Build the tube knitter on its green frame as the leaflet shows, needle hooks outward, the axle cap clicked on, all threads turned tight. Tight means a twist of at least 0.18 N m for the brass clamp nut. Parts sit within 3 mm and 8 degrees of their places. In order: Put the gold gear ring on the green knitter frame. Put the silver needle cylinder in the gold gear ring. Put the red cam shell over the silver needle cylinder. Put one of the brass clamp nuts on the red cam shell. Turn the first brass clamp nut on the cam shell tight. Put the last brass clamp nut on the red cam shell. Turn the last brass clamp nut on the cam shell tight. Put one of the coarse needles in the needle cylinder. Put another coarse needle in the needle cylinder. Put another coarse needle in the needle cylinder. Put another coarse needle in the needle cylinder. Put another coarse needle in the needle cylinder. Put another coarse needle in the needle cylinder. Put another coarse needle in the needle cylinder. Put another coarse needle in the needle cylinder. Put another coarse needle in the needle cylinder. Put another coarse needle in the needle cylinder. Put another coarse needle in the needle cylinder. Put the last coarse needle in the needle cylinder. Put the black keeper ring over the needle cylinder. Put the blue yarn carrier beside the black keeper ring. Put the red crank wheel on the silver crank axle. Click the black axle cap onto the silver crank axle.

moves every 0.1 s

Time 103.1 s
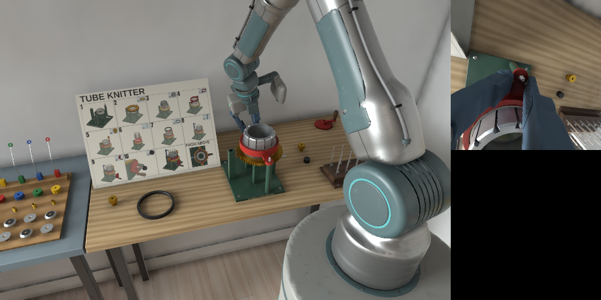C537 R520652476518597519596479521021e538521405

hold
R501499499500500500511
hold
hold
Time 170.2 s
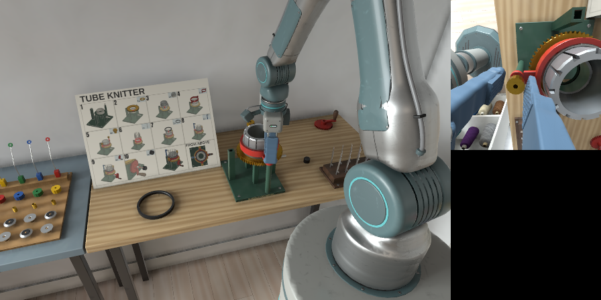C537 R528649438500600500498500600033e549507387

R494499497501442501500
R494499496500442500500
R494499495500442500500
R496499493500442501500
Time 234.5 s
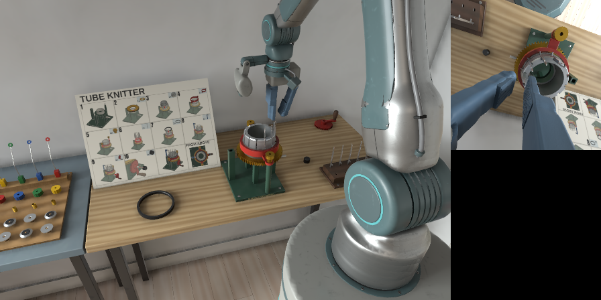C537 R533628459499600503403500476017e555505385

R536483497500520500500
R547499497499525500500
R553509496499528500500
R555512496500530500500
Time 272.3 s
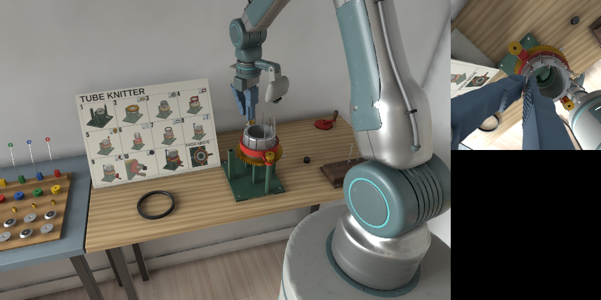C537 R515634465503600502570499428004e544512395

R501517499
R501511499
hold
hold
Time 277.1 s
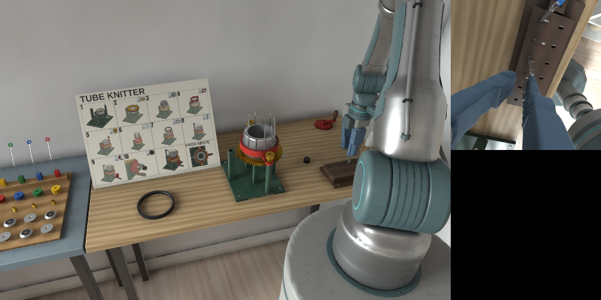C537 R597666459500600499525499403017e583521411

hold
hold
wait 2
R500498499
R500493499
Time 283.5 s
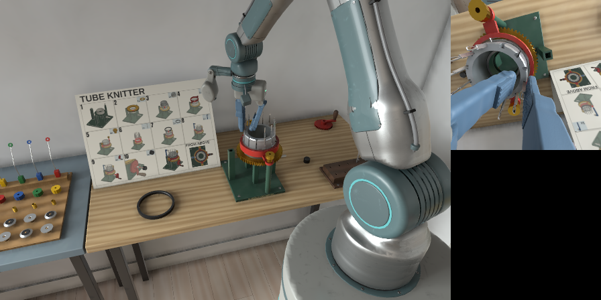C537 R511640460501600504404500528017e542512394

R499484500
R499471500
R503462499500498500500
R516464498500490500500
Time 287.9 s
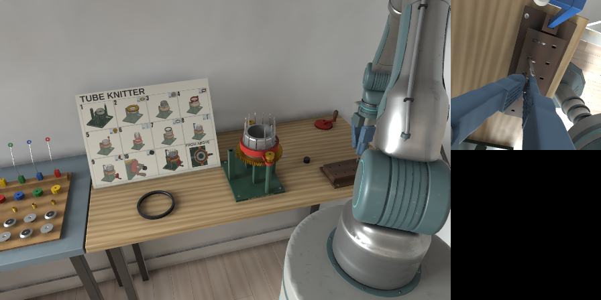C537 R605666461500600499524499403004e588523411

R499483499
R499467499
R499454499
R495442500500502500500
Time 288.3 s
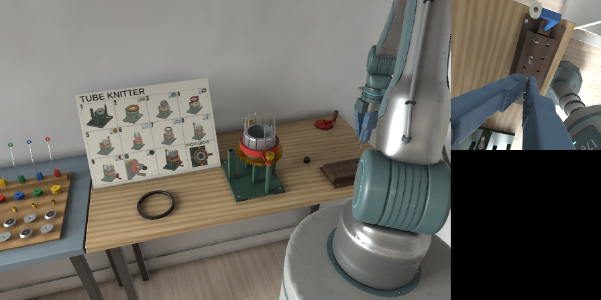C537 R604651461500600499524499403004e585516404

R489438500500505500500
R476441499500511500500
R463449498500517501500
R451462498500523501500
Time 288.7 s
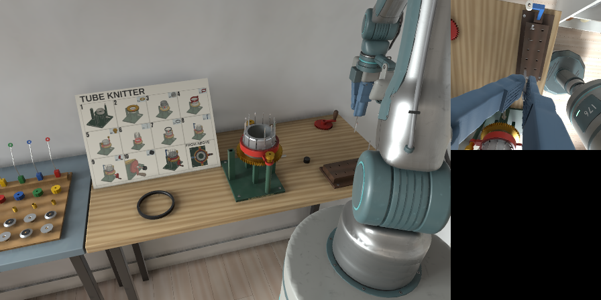C537 R593628461500600500505500400004e577506389

R443474497500526501500
R438483497500528501500
R436486496500529502500
R436487497500530502500
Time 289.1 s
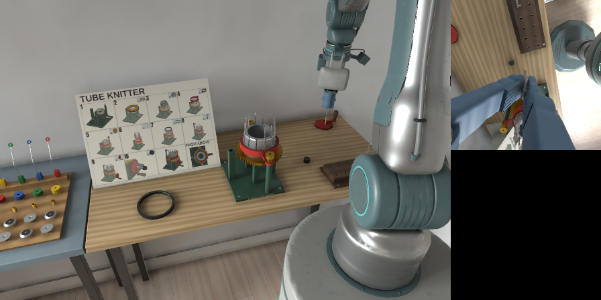C537 R568621459500600500465500406004e568502381

R437486497500530502500
R437486497501530501500
R437486496501529501500
R437486496501529502500
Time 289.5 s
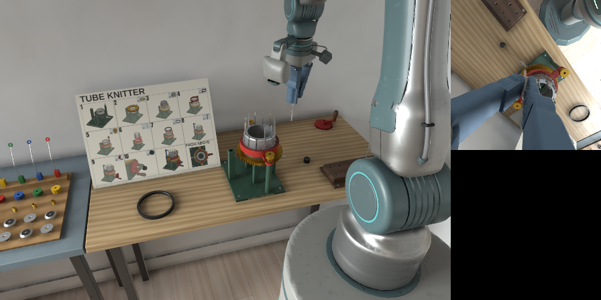C537 R542615457500600502429501430004e561501376

R438487497501529502500
R438487497501529501500
R441490497501528501500
R451501497501523501500
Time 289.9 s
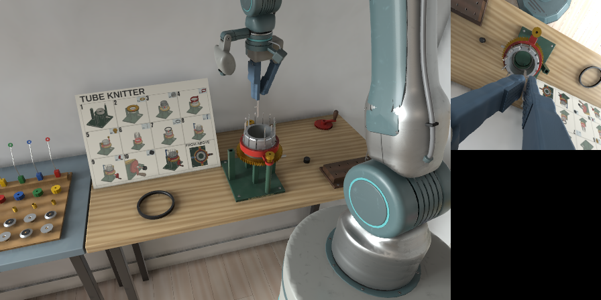C537 R517610455500600504407501464004e554502376

R464513498501517501500
R480519498500510502500
R493517499
R500509499501501501500
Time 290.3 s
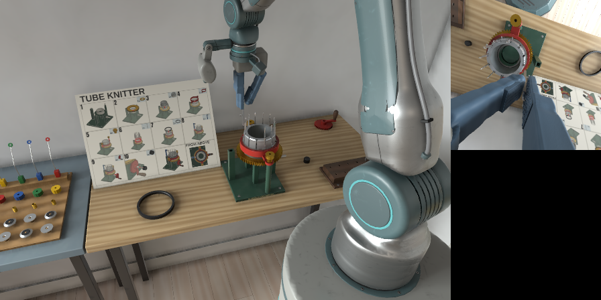C537 R509618454499600504403500476004e549504380

hold
hold
R501499499
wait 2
R502499499
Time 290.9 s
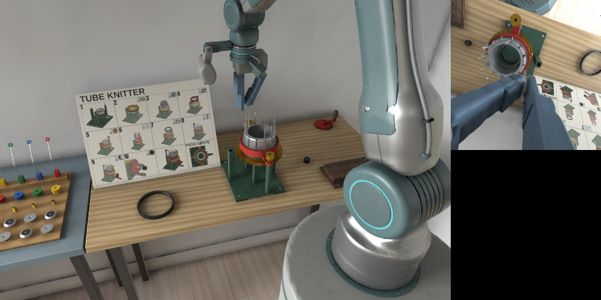C537 R509618454499600504403500476004e549504380

R503499499
hold
hold
hold
R502504498
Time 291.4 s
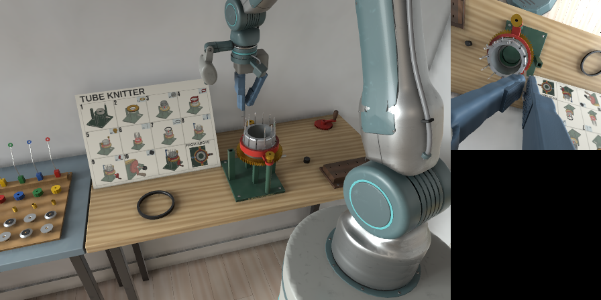C537 R510618454499600504403500476004e549504380

R503509498
R503513499
R502514499
R502515499
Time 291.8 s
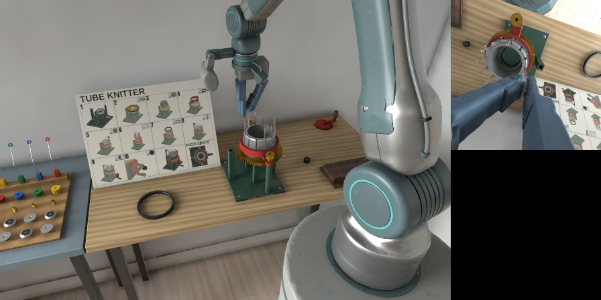C537 R511623454499600504403500476004e548505382

R501514499500499500500
R501516499
R502520499
R502522499
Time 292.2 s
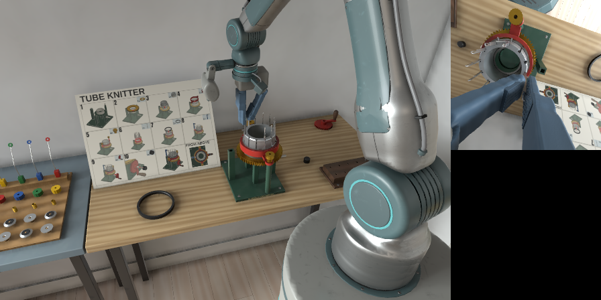C537 R511631454499600504403500475004e546507386

R501522498
R501518498
R501514498
R501507499
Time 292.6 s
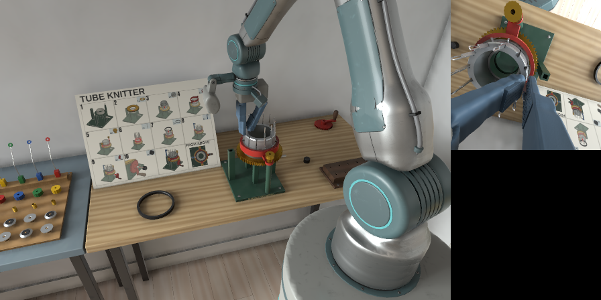C537 R511639454499600504403500475004e543510390

hold
hold
R501499499500500500511
hold
hold
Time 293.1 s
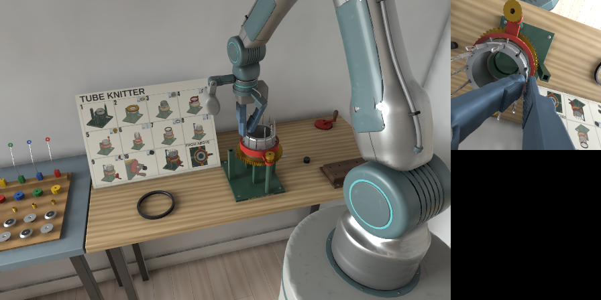C537 R511640454499600504403500475009e543510391

hold
R501499499
hold
R500496499
R499490499
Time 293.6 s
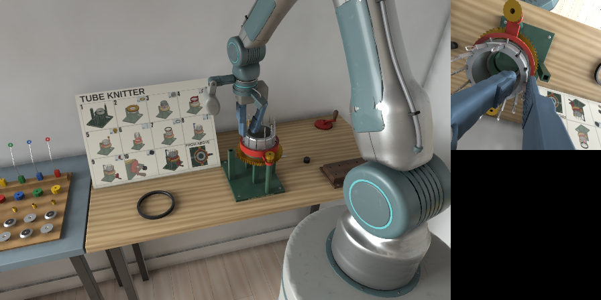C537 R511640454499600504403500475017e543510390

R499478499
R500465499
R509461500500504500500
R524468501500511500500
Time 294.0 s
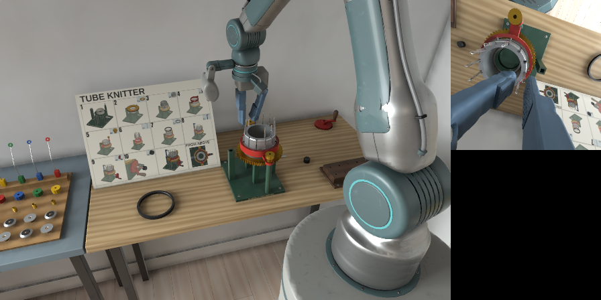C537 R511628454499600504403500477017e547506384

R540482503499518500500
R552498504499522500500
R558508504499525500500
R560511504499526499500
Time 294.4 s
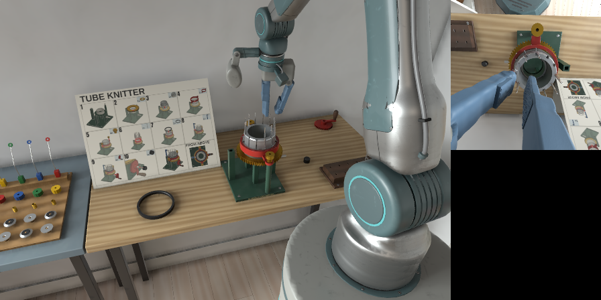C537 R531625457500600503400499507017e555504383

R560510504500526499500
R560510504500526499500
R560511503500527499500
R560511504500527499500
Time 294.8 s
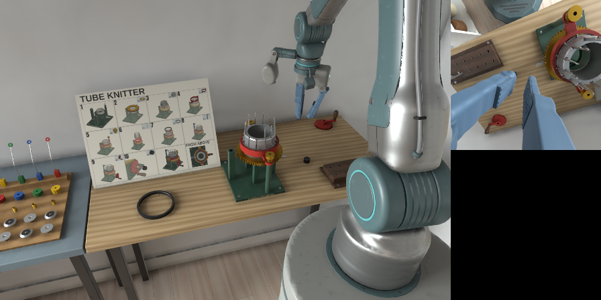C537 R556630460501600502410500544017e563505386

R560511504500526499500
R560510504499526499500
R559511504499526499500
R559511505500526499500
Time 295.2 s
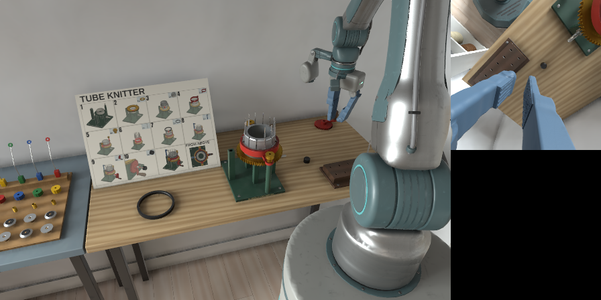C537 R581635462501600500434500575017e572507392

R559511505500526499500
R559511504500527499500
R553517504500524499500
R541528503500518499500
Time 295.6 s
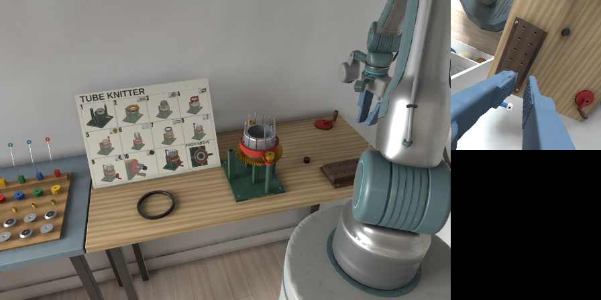C537 R605641465500600499466501594017e583512398

R526536502500511499500
R511540500501505499500
R502538499501502499500
R499534497
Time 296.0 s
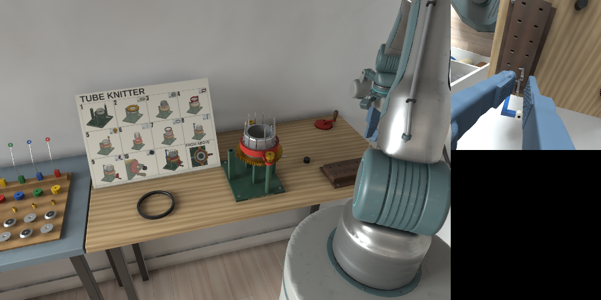C537 R612655466500600499476501597017e590520408

R499526497
R499519497
R499511498
hold
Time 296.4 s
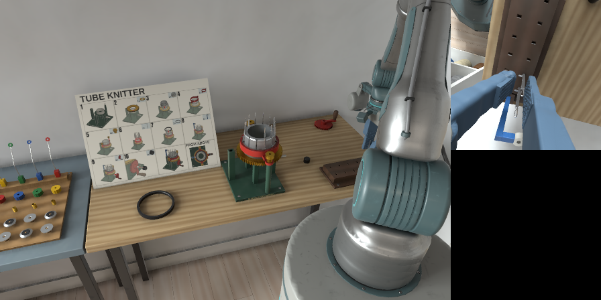C537 R612666465500600499476501597017e592525413

hold
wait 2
R499499499
R498499499
hold
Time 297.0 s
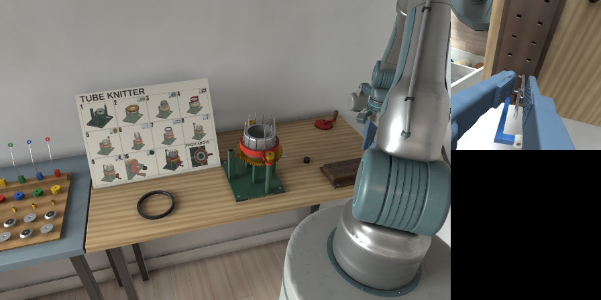C537 R612666465500600500476501597017e592525413

hold
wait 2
R499498498500500500483
hold
R499499498
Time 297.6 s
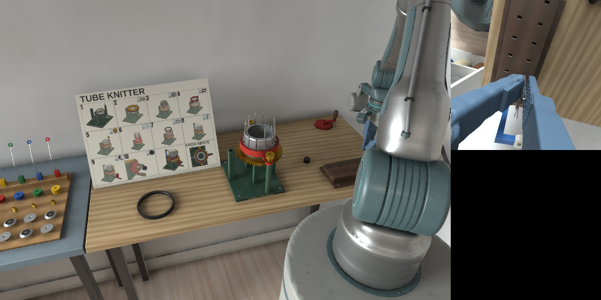C537 R612666465500600500476501597004e591525412

hold
R499498499
R499492499
R499483499
R499468500
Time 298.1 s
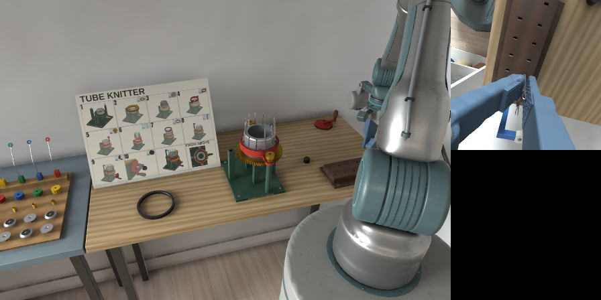C537 R612663465500600500476501597004e591523411

R498454500
R495443499500501500500
R489439498500503500500
R476441497500507500500
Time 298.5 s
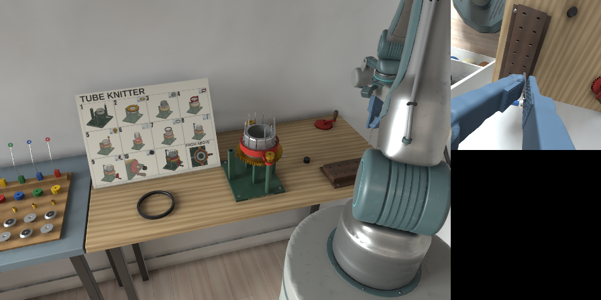C537 R610641464501600500478500597004e585513398

R462448495499511500500
R448462492499515501500
R439474491499518501500
R435482490500519501500
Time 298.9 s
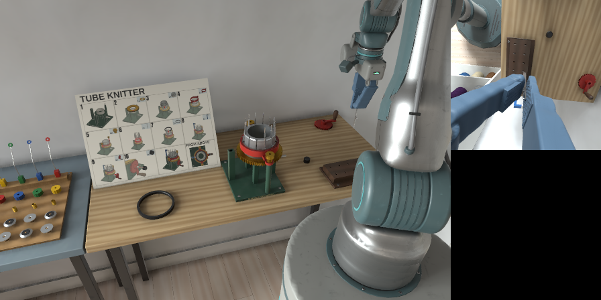C537 R590624461501600500498500600004e575505386

R433485490500519501500
R433486489500520502500
R433487490500520502500
R433487490500520502500
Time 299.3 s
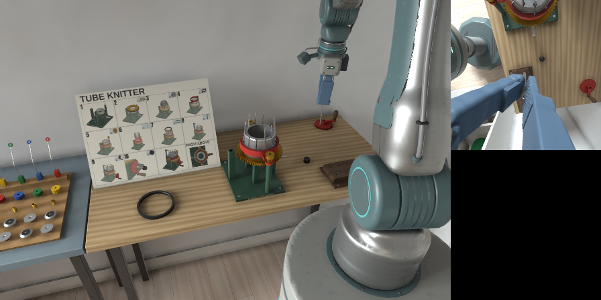C537 R563618456500600500526500596004e566501377

R433487490500520501500
R434487489500520501500
R434486489501520502500
R435487490501520502500
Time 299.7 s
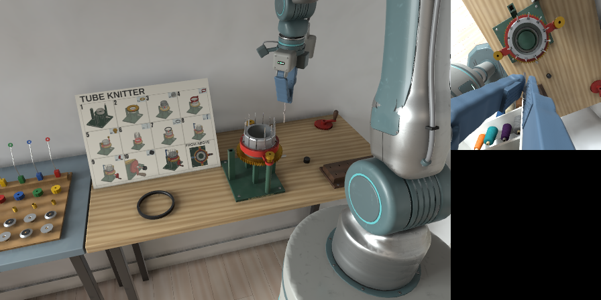C537 R535613451499600501553499585004e559500372

R437489491500519501500
R448501492500515501500
R462514494500511502500
R480519496500507502500
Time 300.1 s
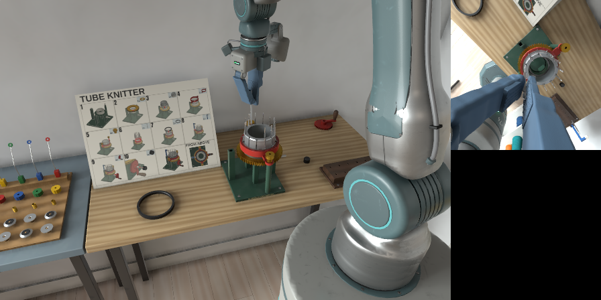C537 R514613448499600502570499571004e553501373

R493517498
R500510499
R501503499
hold
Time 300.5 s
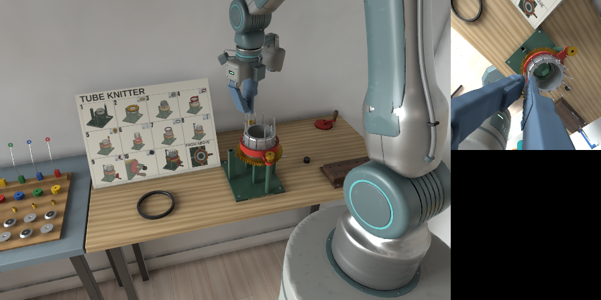C537 R512618447498600502572500569004e551502375

hold
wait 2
R502499499
R503499499
hold
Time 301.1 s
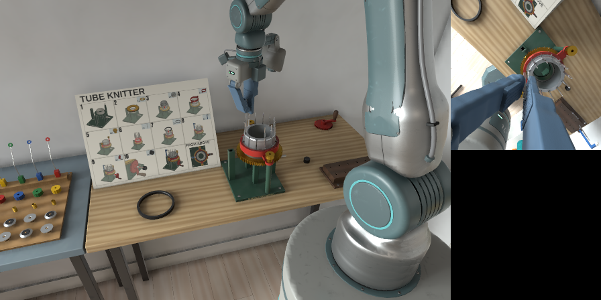C537 R512618447498600502572500569004e551502375

hold
hold
R504502502
R507507504
R507512504
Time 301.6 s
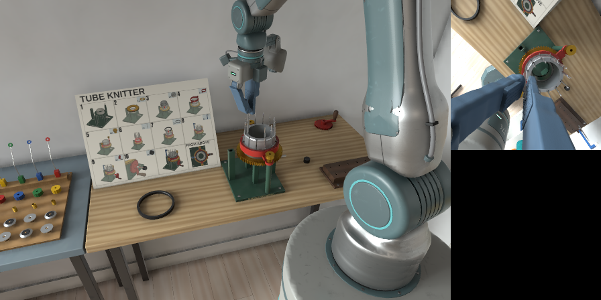C537 R513619448498600502572500569004e551503377

R504514502
R503514500
R502514499
R502516500
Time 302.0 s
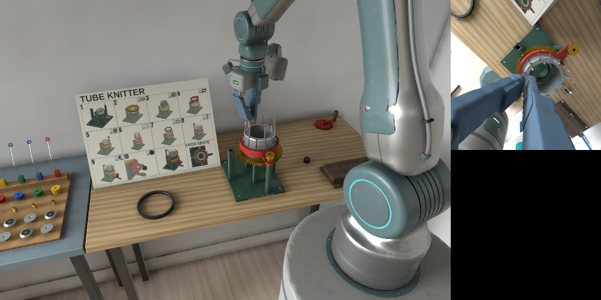C537 R514626449498600502572500569004e550504380

R501520500
R501523499
R501523499
R501519499500499500500
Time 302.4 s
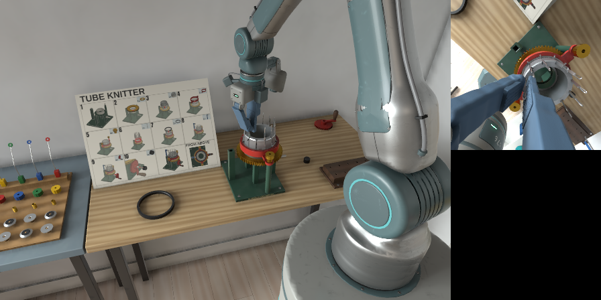C537 R514636450498600502572500569004e547507386

R501514499
R501507499
R501502499
hold
hold
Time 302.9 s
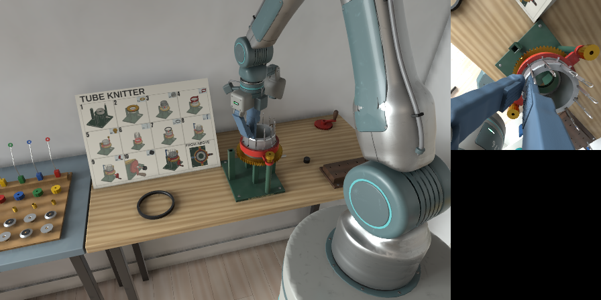C537 R514640450498600502571500570004e546508388

R501499499501500500511
hold
R501499499500500500500
hold
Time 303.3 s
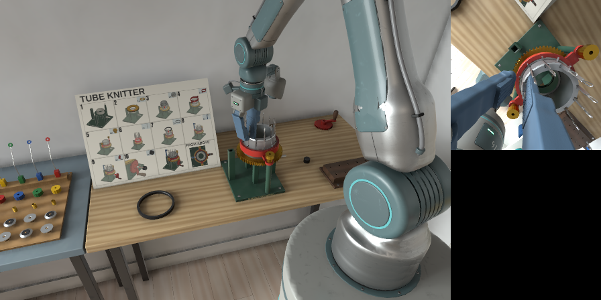C537 R514640450498600502571500570017e546508388

R501498499
R502492499
R502483500
R502468500
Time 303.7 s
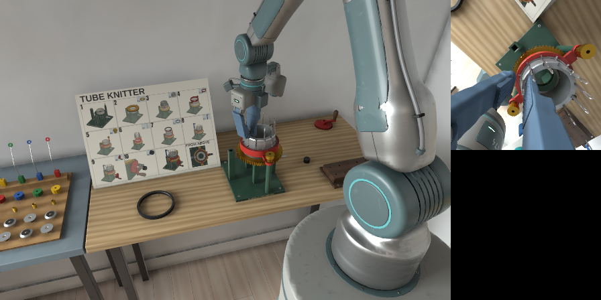C537 R515637450498600502572500570017e547507386

R506459500500499500500
R522465502500494500500
R541480505499488500500
R556496508499484500500
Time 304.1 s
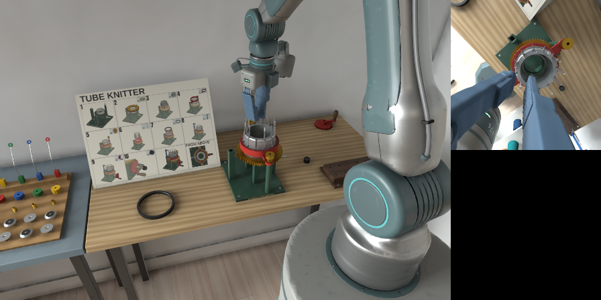C537 R523624451498600502565500576017e553503379

R564506508499482500500
R567511507500482499500
R567512507500481499500
R567512508500481499500
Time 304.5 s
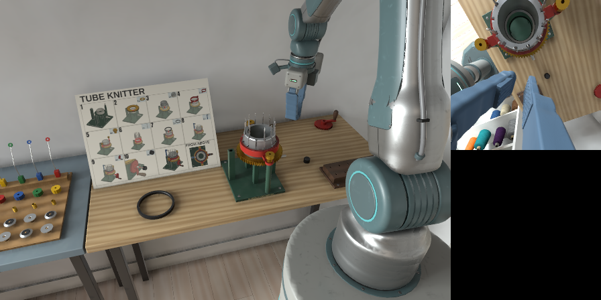C537 R550628456498600500543501590017e562503383

R568512508500481499500
R568512508500481499500
R567513508500481498500
R567512509501481498500
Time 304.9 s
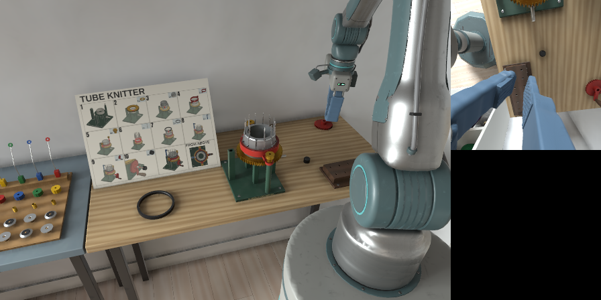C537 R579633461498600499516501599017e572506390

R567512509501481498500
R568512509500481499500
R566514509500482499500
R558521508501484498500
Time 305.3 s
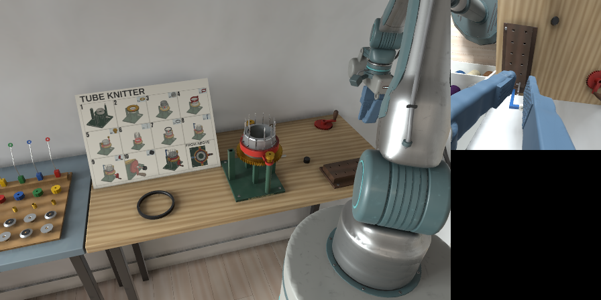C537 R607638466499600499489501599017e584512398

R546530505501486498500
R527538503
R511541501500497499500
R501539499
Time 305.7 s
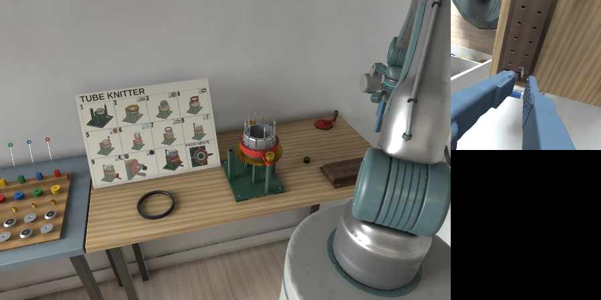C537 R620653468500600499476501597017e593521407

R499534497
R499525496
R500517497
R500508498
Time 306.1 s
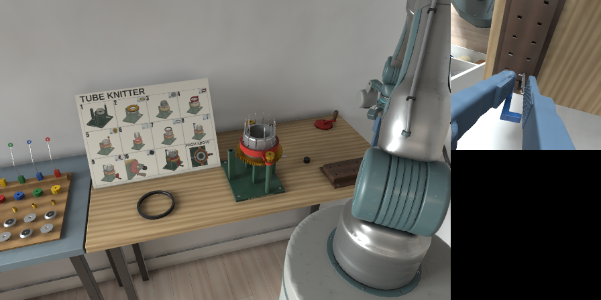C537 R620665467500600499476501597017e596527413

hold
hold
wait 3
R498499500
R497499500
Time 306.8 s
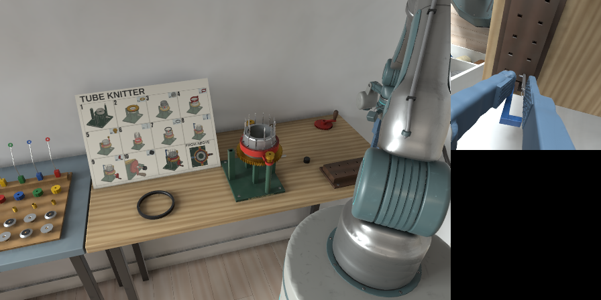C537 R620666467500600499476501597017e596527413

hold
hold
R499498499
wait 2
R500499498
